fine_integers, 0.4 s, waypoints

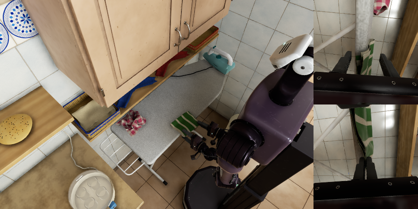R 358 -105 886, 99 9 -10, 10 0 99, 4. L 385 23 880, 99 -5 -10, 10 -1 99, 64. Base. Camera 51 623 2140, 40 -42 -81, -74 -67 -2
35839,-10545,88570,12412,13564,12292,395,38480,2283,88038,13119,12425,11234,6379,0,0,0

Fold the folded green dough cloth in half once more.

35811,-10550,88577,12380,13551,12293,0,38179,2531,89004,13119,12424,11239,4579,3,11,1
